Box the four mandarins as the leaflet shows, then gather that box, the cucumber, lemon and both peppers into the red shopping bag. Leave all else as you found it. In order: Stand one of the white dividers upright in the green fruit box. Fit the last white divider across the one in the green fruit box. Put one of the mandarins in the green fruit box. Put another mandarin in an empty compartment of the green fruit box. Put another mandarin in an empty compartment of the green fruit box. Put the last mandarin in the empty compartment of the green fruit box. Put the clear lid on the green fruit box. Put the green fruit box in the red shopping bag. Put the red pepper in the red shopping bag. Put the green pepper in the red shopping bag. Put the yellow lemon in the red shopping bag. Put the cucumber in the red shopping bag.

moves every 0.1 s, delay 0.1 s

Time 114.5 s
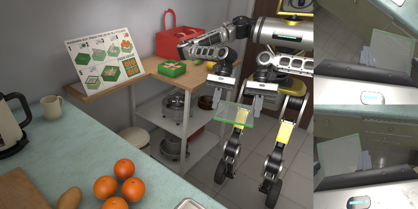C531 R565621446479582447406497533000e542592535 L602622433485582445404503529000e678574433

R510499498 B448497561
B453497555
B459498548
B465499540
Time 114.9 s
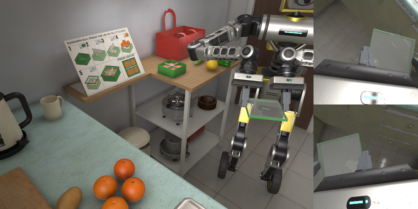C531 R593621450489582444401497515000e553592534 L631622444496582443401503512000e705574457

B472499533
R509500500 B478500526
L490499502 B485500518
L490499502 B492500509
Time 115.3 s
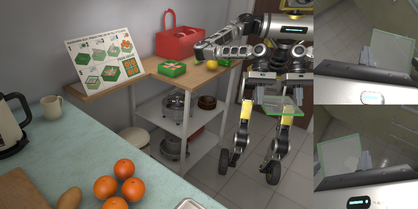C531 R607621454495582443400498506000e559592534 L646622452501582443400503502000e716574470

B498500501
B500500493
B500500487
B500500481
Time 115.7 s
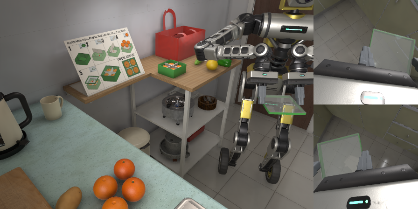C531 R606622455494582443400497506000e558592536 L645622453501582443400503503000e715574470

B500500474
R510499501 L491498503 B500500467
B500500461
R510499501499498497500 B500500456
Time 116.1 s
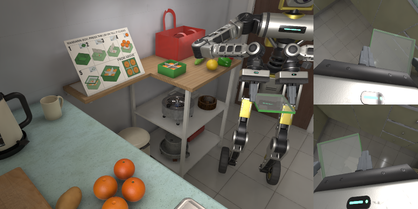C531 R596621462489582444401497515000e555591548 L635622457496582443401503511000e704574466

B499500450
L492498504 B499500445
B500500440
B500500435
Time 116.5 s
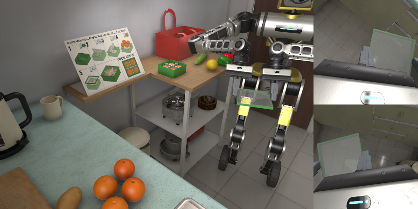C531 R580621476480582446405498531000e553591569 L617622465487582444404503527000e687574463

B500500431
R510499498 B500500428
L493498506 B500500425
B500500422
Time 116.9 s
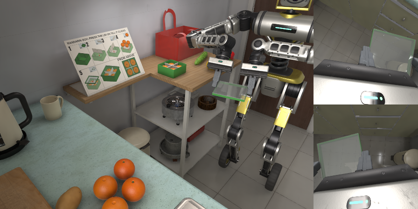C531 R562621499469582451414498551000e556591596 L596622480475582448412503547000e663574463

B500500419
B500500418
B500500417
B500500417
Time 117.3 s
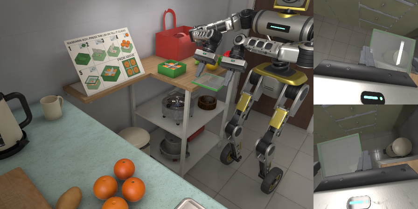C531 R548621529458582461429498570000e566591625 L576622502463582456426503567000e637574470

B500500417
B500500417
B500500418
B500500420
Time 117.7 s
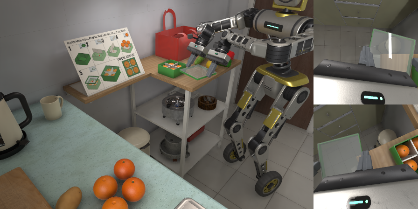C531 R542621563450582472449498586000e584591651 L562622530453582467446503584000e613574483

B500500423
B500500426
B500500429
B500500432
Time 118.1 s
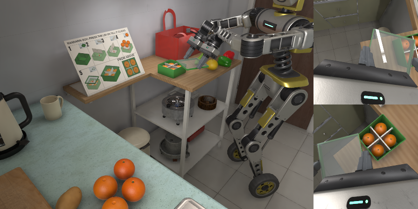C531 R544621595444582485471498596000e605591670 L556622557447582479467503594000e594574500

B500500436
B500500441
R503500489 B500500446
B500500451
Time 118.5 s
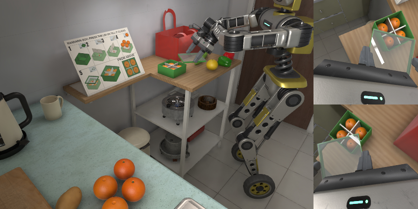C531 R551621619443582496490498599000e624591681 L556622580444582489485503599000e583574516

B500500457
B500500463
B500500469
R501499488 L501498507 B500500475
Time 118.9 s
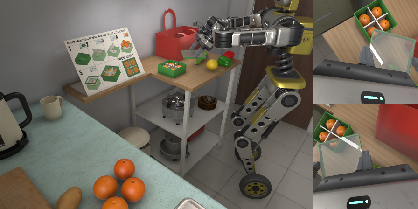C531 R558621635442582503502498600000e638592686 L558622596443582496498503600000e577574527

B500500482
B500500489
R500500488 B500500495
hold
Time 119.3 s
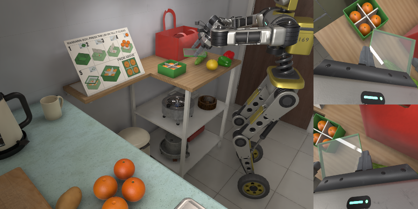C531 R562621640443582506507498600000e642592687 L559622601443582499503503600000e576574531

hold
L503499508
hold
hold
L502498508
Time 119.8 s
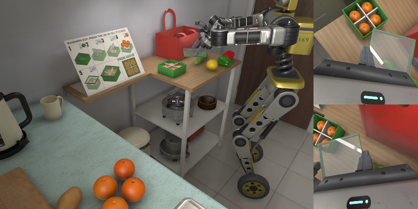C531 R561621640443582506507498600000e642592687 L559622601443582499503503600000e576574531

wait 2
R496499485497500500500 L495498505503505500500
R491500481497504500500 L485499500503509500500
R486501475497507500500 L476500495503512500500
R483501472497510500500 L470500493503515500500
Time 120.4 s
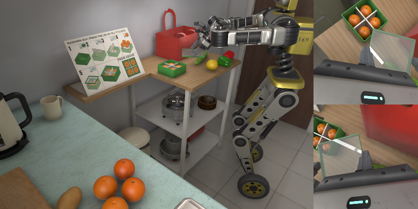C531 R558622636444582511516498599000e636593683 L552622598443582504512503599000e575573524

R480500469498513501500 L464500492503518500500
R477501466498514501500 L461500490503519500500
R475500464497515501500e465498459 L461500490503520500500
R475501465497515501500e466488459 L461500491503520500500
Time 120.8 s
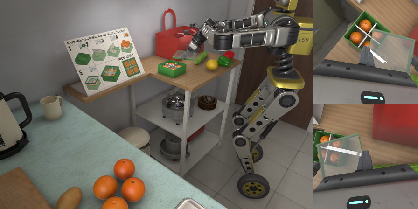C531 R549623627448582524539498592000e622594668 L534623590446582518535503594000e575573509

R474500465498515501500e468480459 L462500493503520499500
R475500465498514501500e471478457 L465501493503519499500
R477501467498513502500e477480458 L470503495503517500500
R480503472498510502500e483483463 L477505499503515500500
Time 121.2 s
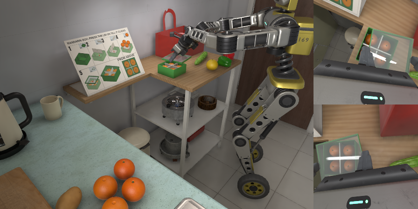C531 R539625615456582536560497580000e610585651 L516624583452582531557502582000e577573503

R486506480498506502500e490490474 L488509503502511499500
R492508486e496497487 L498511506
R495505490 L504507508
R497500492498499502500 L506503509502503499500
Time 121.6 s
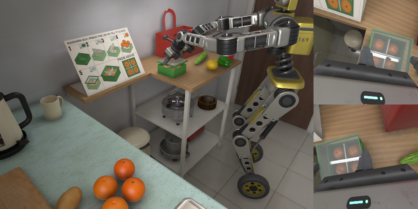C531 R536628612458582539566497575000e607583644 L511627582455582535563502578000e577575503

hold
R497498493
hold
R496498494497499500500 L505501511501504497500
R496499494497501498500 L504503513501505496500
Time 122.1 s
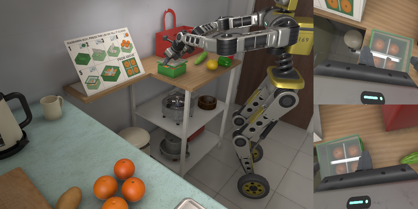C531 R536628612459582540566497575000e607583643 L511628582455582535564502577000e576575504

R495500495498502498500 L503505514502506495500
R496501494498501498500 L503506514502506495500
R496503494498500499500 L505507512
R497505494 L507507510502503498500
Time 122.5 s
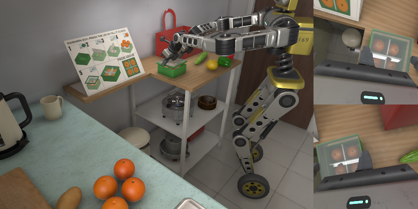C531 R535629612465584541569494572000e606583640 L509630583461585537567499574000e576577508

R500504493 L510505509
R502501493498499502500 L513503509
R503500493 L514501509
R503501493498498502500 L513501509
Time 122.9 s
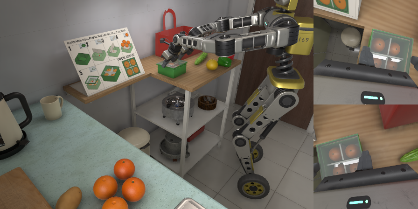C531 R537631612465584541570494571000e607584641 L511632583461584537567498574000e576577507

R500502493498498504500 L511502509502503500500
R498503493498499505500 L509502509502503502500
R497503493498499505500 L508503509502502502500
R496502493498498505500 L508502509502502502500
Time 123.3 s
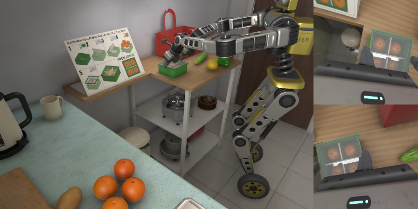C531 R538633612462583541570496571000e608586643 L512633583459583537567500574000e577578505

R496501493 L508501509
hold
hold
R497502493 L508504510
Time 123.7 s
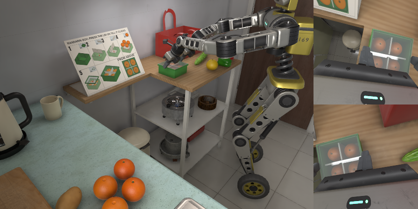C531 R538634612460582541570498572000e608586643 L512633583456582537567502574000e577578504

R497505493 L508507510
R497508493 L508509510
R497510493 L508511510
R497510493
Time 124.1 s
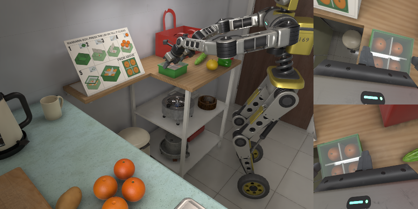C531 R538634612459581541570499572000e608586643 L511634583456581538567502574000e577579505

L508511509
R497510493
hold
R497508493 L508509510
R497500493 L508501510
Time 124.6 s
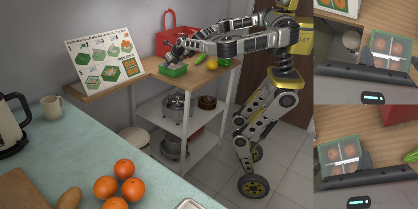C531 R538634612459581541570499572000e608587643 L511634583456581538567502574000e577579504

R497488494 L509489509
R500472494 L512473509501502498500
R506458493498496502500 L519459508501501499500
R519459493498493502500e501475521 L535460506502498499500e502478486
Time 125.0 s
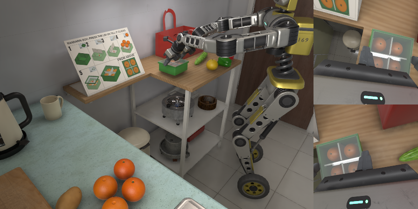C531 R540625612460582541569498573000e608582646 L514624583456582536566502575000e577574502

R530465494498491502500e505474529 L549467504502495498500
R537470494498489502500e508476530 L557472504502493498500
R539474494498489501500e509475527 L559476504502493499500
R535478494498490501500e508474521 L554479504502494499500
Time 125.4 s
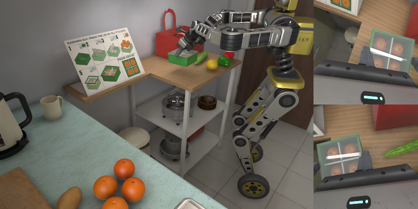C531 R556613613455582535559498581000e611571659 L533612581451582530555503583000e579566494

R529482493498491501500e508475516 L547482504503496498500e501496497
R521486493498492501500e506478511 L537486506503498498500e501495499
R513489493e504485507 L527491507503499499500e500494501
R506493492497497502500 L517494508
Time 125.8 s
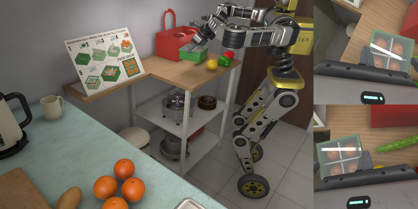C531 R567607613452582532552497586000e614563665 L547607579449582526548502588000e579564493

R500496492
L507498508
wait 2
B499500499
B495500489
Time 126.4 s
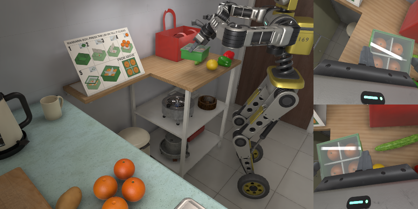C531 R567607613452582531552498586000e614562665 L548607579449582526548502588000e580563493

B486500471
L508497510502503499500 B478501455
R500496494 B475501449
B477501453
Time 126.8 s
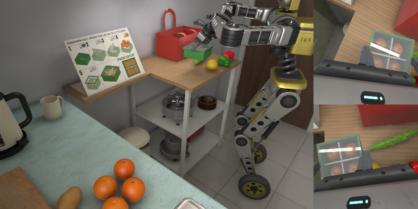C531 R579607621456582536560498580000e634562669 L556607590452582530556503583000e579563503

B484501467
B494500484
R494497492 B503500488
B510500476
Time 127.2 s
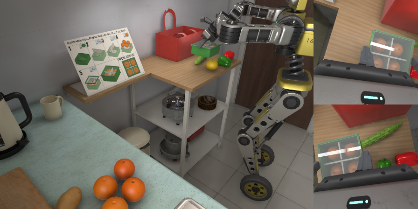C531 R589607628459582539567498575000e645562671 L564606598455582534563503577000e578563509

B516500458
B520499445
R495498495 B522498438
L509498507 B522498438
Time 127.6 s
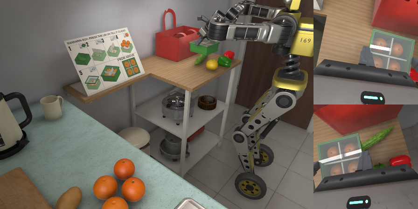C531 R592607644465582545576498565000e654562680 L563607618460582540573502568000e563563530

B519499445
B515500459
B509500476
R494496493
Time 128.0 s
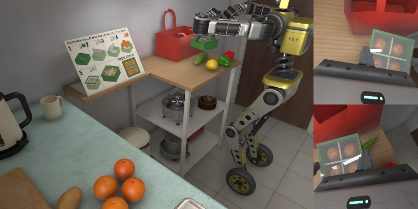C531 R598607662472582549585498553000e664562687 L565607641466582546583503556000e554563551

R494496493 L510497503
hold
L509498504
hold
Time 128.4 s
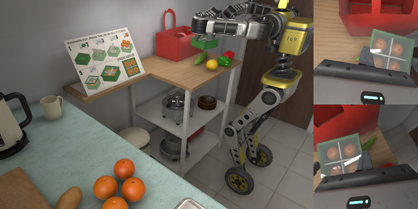C531 R598607662472582550585498552000e664562687 L565607641466582546583502556000e554563550

hold
R496487494499496502500 L513488502502501498500
R497477494499494502500 L516478501502499498500
R495467499499492503500 L514467504502497498500
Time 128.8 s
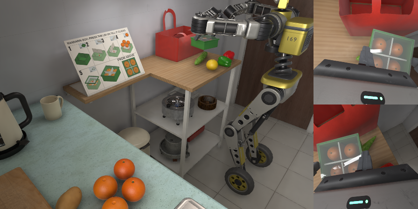C531 R599604662471582549584497554000e665560687 L566604640466582545582502558000e554561551

R489461506498491503500 L509462510502496498500
R477463518498491503500 L498464521502496498500
R466470527498491503500 L487471531502496499500
R459478531499492503500 L479479537503496499500
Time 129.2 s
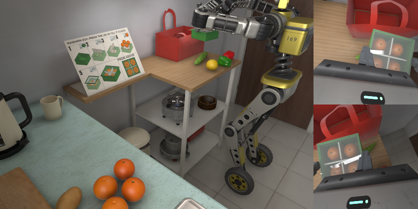C531 R594590670466582546578498562000e668555689 L564590645462583541576502565000e556555558

R457486531499492502500 L476486539503498499500
R456491531499493502500 L474491540503499499500
R456494531499494503500 L473494541503499499500
R457496530499495503500 L473496541502500499500
